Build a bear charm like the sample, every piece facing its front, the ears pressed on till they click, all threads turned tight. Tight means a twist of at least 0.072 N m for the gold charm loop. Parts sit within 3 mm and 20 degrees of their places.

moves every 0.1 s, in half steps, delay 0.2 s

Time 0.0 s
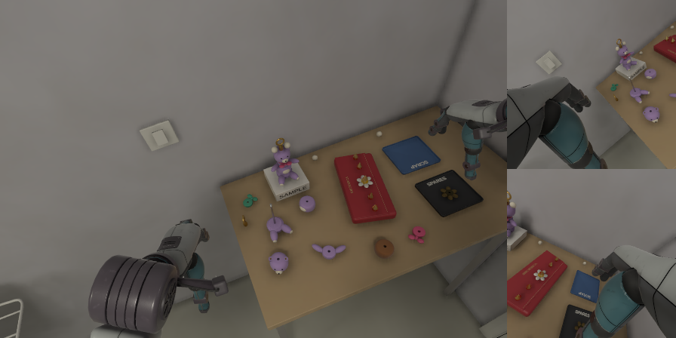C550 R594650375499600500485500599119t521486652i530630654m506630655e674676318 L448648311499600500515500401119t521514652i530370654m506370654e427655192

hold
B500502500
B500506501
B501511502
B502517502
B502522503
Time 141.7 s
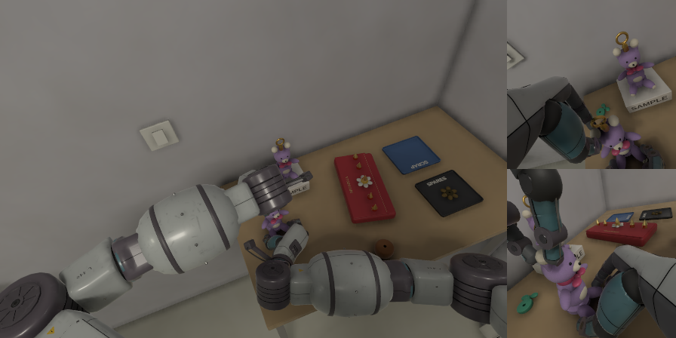C550 R485714364464571561586500552038t523518653i521599654m509555579e592687307 L473683368500600499553499416008t521464653i524427655m509444579e392621282

L505494504500498500500t500508500i498488499m500503505
L510486507500488500500m500501510
L513480511500482500500t500502500
L516480512500482500500m500499508
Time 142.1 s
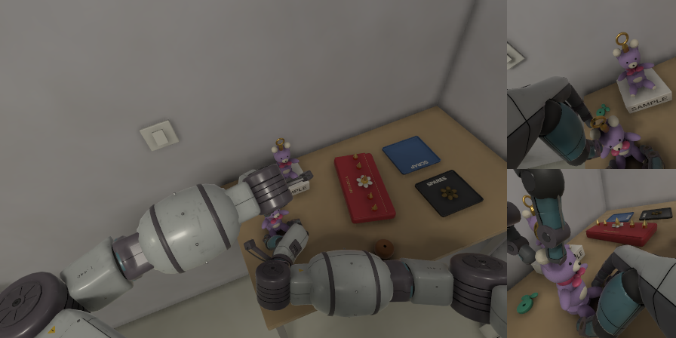C550 R485714364464571561586500552038t523518653i521599654m509555579e592687307 L474683368500600499555499416016t521469653i524420655m509446581e392621283

L513482511500484500500t501498500m500500503
L512486508500486500500m500500503
L506492505
L504498502499498502500t500499500
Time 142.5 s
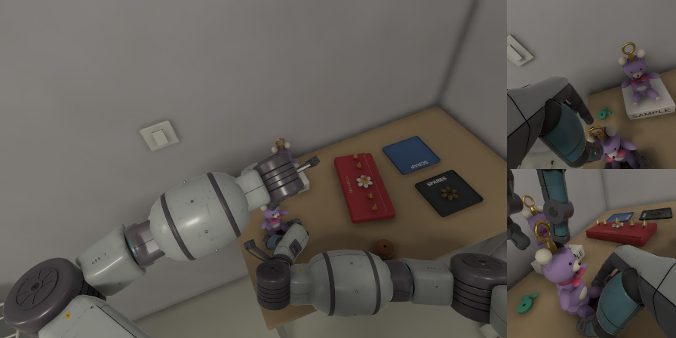C550 R485714364464571561586500552038t523518653i521599654m509555579e592687307 L477679371500600500565499424021t521471653i522414654m509446591e396623290

hold
hold
hold
hold
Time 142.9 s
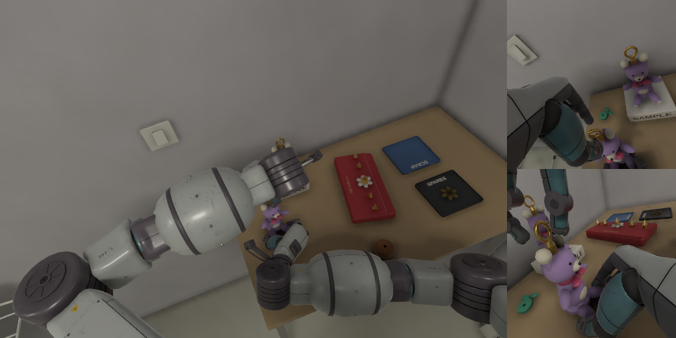C550 R485714364464571561586500552038t523518653i521599654m509555579e592687307 L478677371500600499568500426019t522470653i522414654m509446592e398624293

L497504501500486500500t500497500i500502500
L498508499500476500500t500496500i500503500
L500508500500484500500
Lt500496500i501503500
Li500503500
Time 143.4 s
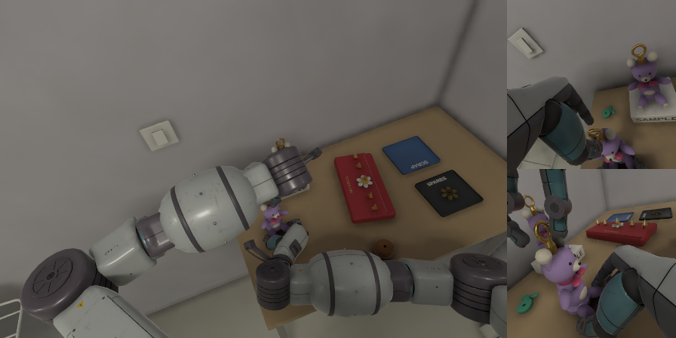C550 R485714364464571561586500552038t523518653i521599654m509555579e592687307 L478678371500600500575500434015t522467653i523416654m509446592e399625295

L500500500500502500500t499497500i500503500
L502500501500504500500t500497500i500503500
Lt500497500i501503500
L500500500500502500500t500497500i500503500
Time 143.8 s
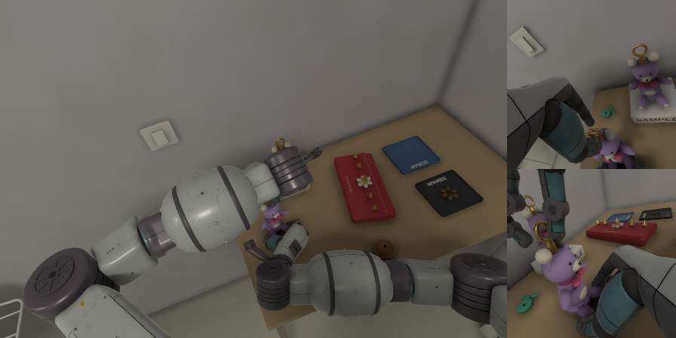C550 R485714364464571561586500552038t523518653i521599654m509555579e592687307 L478679371500600500575500434010t521463653i523419654m509446592e399626295

L497500501500510500500t500497500i500503500e492488489
L499502502500544500500t500497500i500503500e472476457
L501500503500580500500t500497500i501503500
L498500499501596498500t500497500i501503500
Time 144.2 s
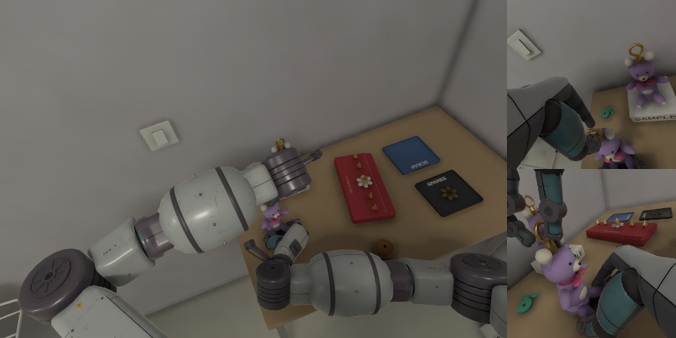C550 R485714364464571561586500552038t523518653i521599654m509555579e592687307 L478679371500600499569500428005t522460653i523422654m509446592e398625294

L500498500500598496500t499497500i500503500
L501498503502592496500t500496500i500503500
L501500503502584496500t500502500i500503500
L501500503502576496500i500503501
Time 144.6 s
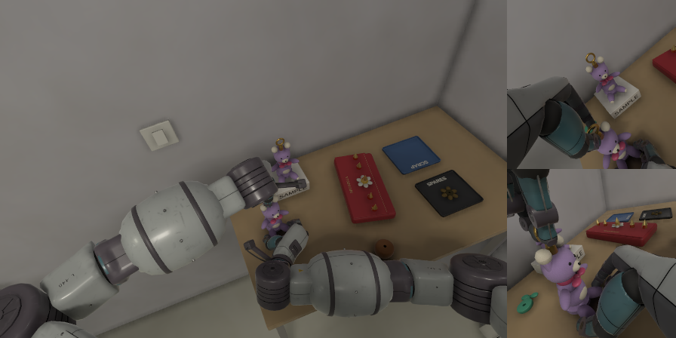C550 R485714364464571561586500552038t523518653i521599654m509555579e592687307 L478679371499600498507498400001t522457653i524426655m509446592e389618277

L500500504500570496500t499502500i500503501
L498500504500568496500t500493498i501504498
L501500503500568496500t501479494i503516493m500500497
L501500503501566498500t503468488i505527487m500501496
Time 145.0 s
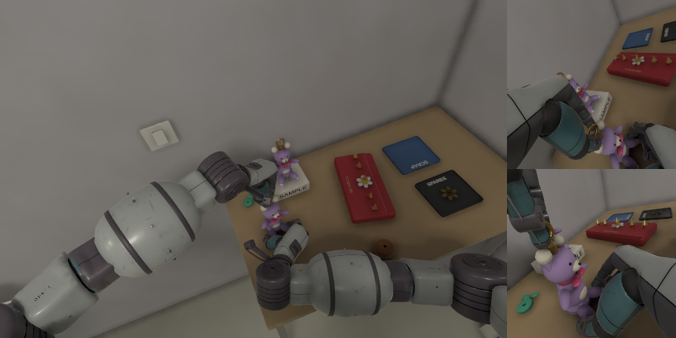C550 R485714364464571561586500552038t523518653i521599654m509555579e592687307 L478679372499600499452499412001t522459653i524428656m509446592e386614269

L502500501501566498500t503470487i505527487
L502500501498568499500m500500496e512508535
L500500500498574499500i504523488m500500496
L502500501497580501500i504524488m500500496
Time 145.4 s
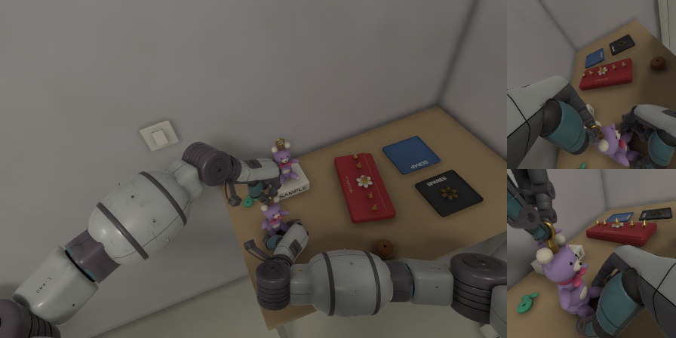C550 R485714364464571561586500552038t523518653i521599654m509555579e592687307 L478679372500600500416500446000t524446650i526437652m509447588e387615271

L502502501497588501500t501477489m500500496
L502502501497596501500m500500496e543526585
L500500500498600504500
L500500500498600504500m500499497
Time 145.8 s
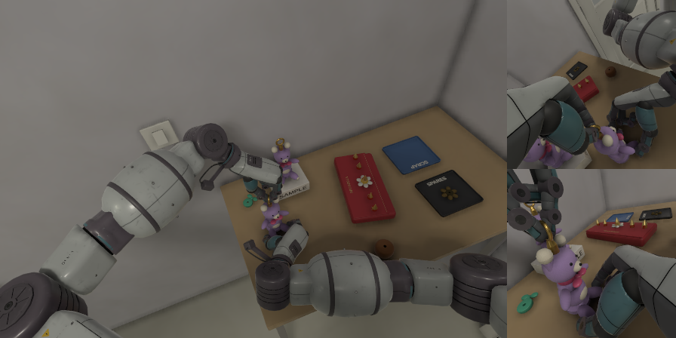C550 R485714364464571561586499552038t523518653i521599654m509555579e592687307 L479679372501600501400501506000t524446650i526437652m509446583e392619282

L501500498498600504500
L499500497498600504500e560512582
L498500499499600506500t502476489m500499498
L498500499500594504500
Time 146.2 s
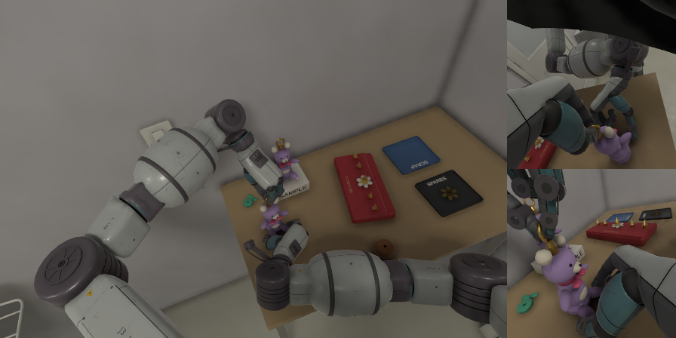C550 R485714364464571561586499551039t523518653i522599654m509555579e592687307 L479679371502600500431502572000t524446650i526437652m509445580e402625300

L500500500500558504500
L498500499500522504500
hold
Lt499475488
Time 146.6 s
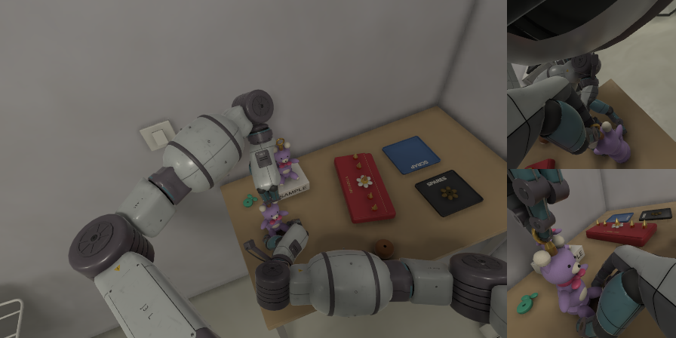C550 R485714364464571561586499551039t523517653i522598654m509555579e592687307 L479679371501600499477501597000t526447651i526437652m509444578e412627312

Rt500517498i501485499 L499500502501500503500t499481492i504518492
Rt500506500i500495500 Lt499493498i501506498e499488502
Rt500499500i500501500 L500500500502498501500t500501500i500499500
L498500499500500500500e497484501
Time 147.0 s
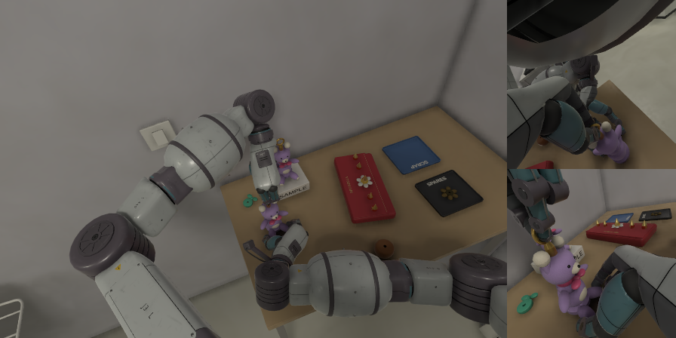C550 R485714364464571561586499551039t523517653i522598654m509555579e592686307 L479679371500600499478501597000t526447651i526437652m509444578e412627312

Ri500501500 L498500499500504500500t500501499e500482504
Rt499500500i500501500 L500500500500502500500i500499500
Rt499497500i500503500 L500500500500498500500t500503500i500497500
Rt499493500i500507500m500499504 Lt498510501i499489501m500502503
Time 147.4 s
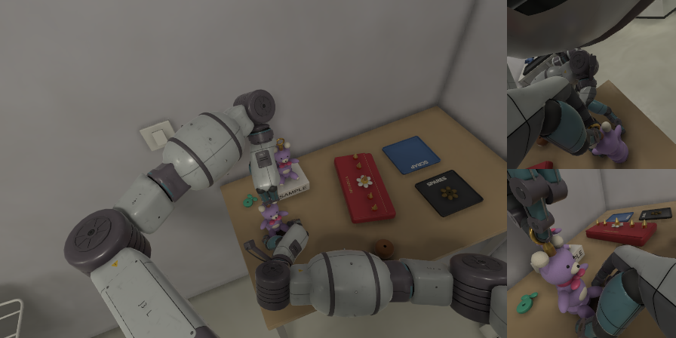C550 R485714364464571561586500551042t524515653i522600654m509555579e592687307 L479679371500600499479501598000t526449651i525435652m509444578e412623312

R501500498t498489500i500512500m500499508 L500496500500502500500t497515501i498484502m500501505
R505488489t497485500i499516500m500499511e504514487 L500476500t496518501i497481502m500503507
R513474477t497483499i500516499e509526478 L498456499t497516501i498484501m500500509e497472501
R519464469t499490500i500508500m500500506e512518484 L491444496t498512501i499489501m500500508e491458496
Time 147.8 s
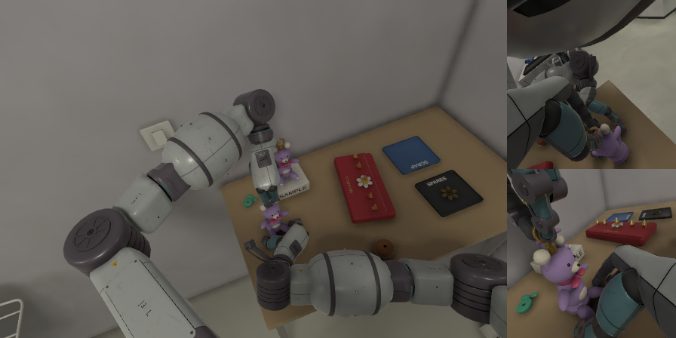C550 R485714364464571561586500551053t523508653i522609655m509554584e592687307 L479678371500600499479501598006t524460652i524422654m509446582e412623312

R522462464t500497500i500501500e515506496 L479442492500498500500i499495500m499499507e486464489
R518462462t501502501m500500502e512504499 L464456487
R516468463e504526478 L453476482t499501500
R514470467e492564434 L445482480m500499501
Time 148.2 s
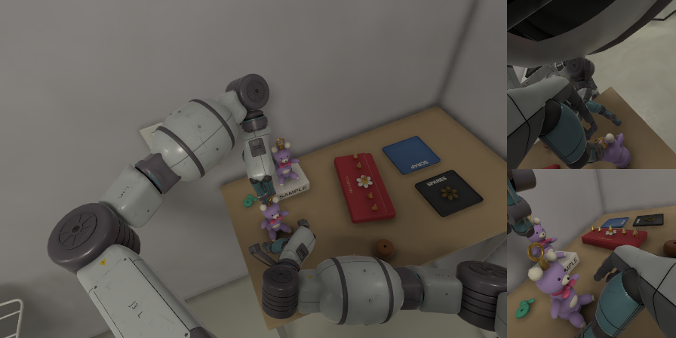C550 R489706357463571561586500552071t521496653i522619654m509554592e595690304 L476666370500600500478500598026t522475653i522409655m509446591e410616311

R516470468t500501500e482580409 L438478477e468474460
R518474468e480566417 L435478473499500502500e466460455
R511482481e488534452 L442480477e473462460
L457486484e481472471
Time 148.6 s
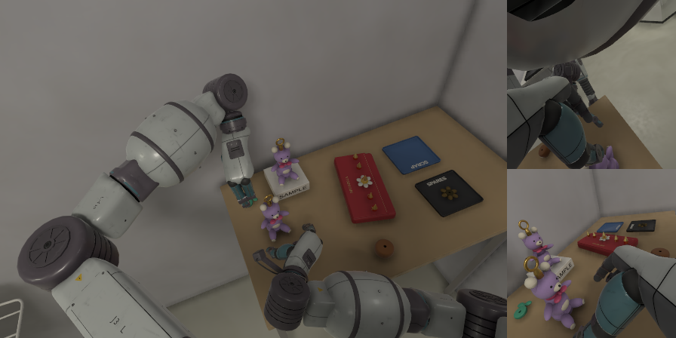C550 R493700349463571560585500552068t522498654i521618654m509554592e594702293 L463661365501600500478501598027t521475653i522409655m508446593e403612303

L477494493e490484484
hold
hold
L502500501
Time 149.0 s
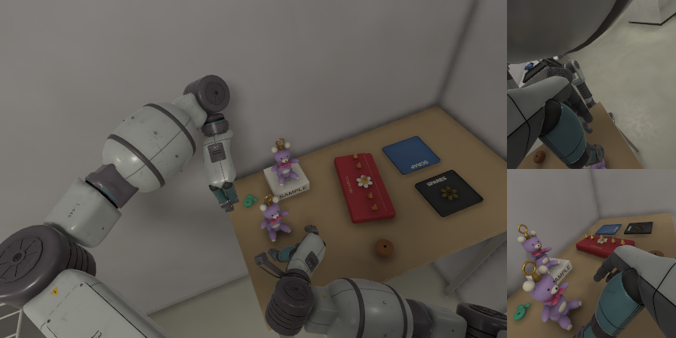C550 R494698348464571561586500552068t522498654i521618654m509554592e593706286 L456659362500600499478501597027t521475653i522409655m508446593e399606296

hold
hold
L500500500
L500498500
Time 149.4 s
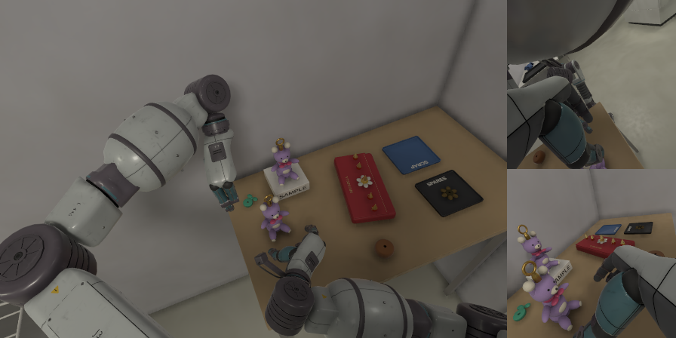C550 R494698348464571561586500552068t522498654i521618654m509554592e592706287 L456659362500600499478501597027t521475653i522409655m508446593e399606297

hold
hold
hold
hold
hold
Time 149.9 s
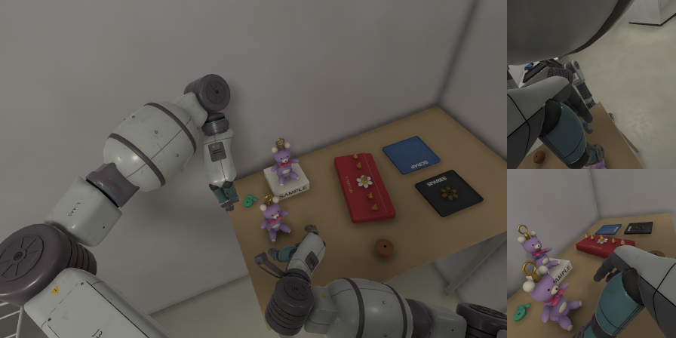C550 R494698348464571561586500552068t522498654i521618654m509554592e592706287 L456658362500600499478501598027t521475653i522409655m508446593e399606297

hold
hold
hold
hold
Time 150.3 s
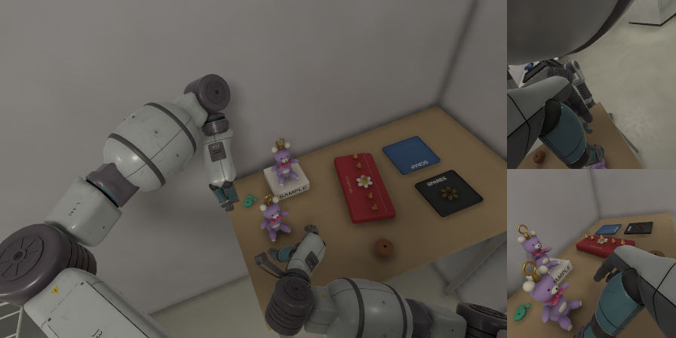C550 R494698348464571561586500552068t522498654i521618654m509554592e592706287 L456658362500600499478501597027t521475653i522409655m508446593e399606297

hold
hold
hold
hold
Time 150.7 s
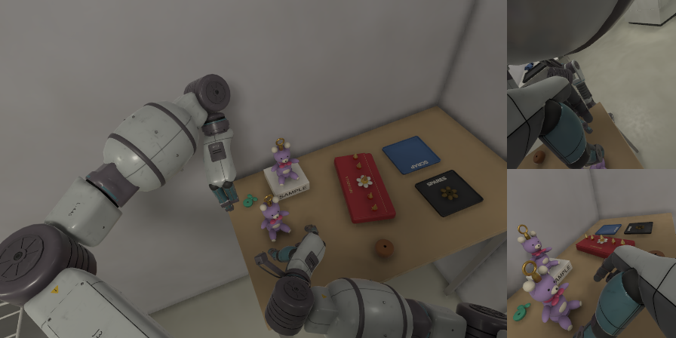C550 R494698348464571561586500552068t522498654i521618654m509554592e592706287 L456658362500600499478501597027t521475653i522409655m508446593e399606297

done
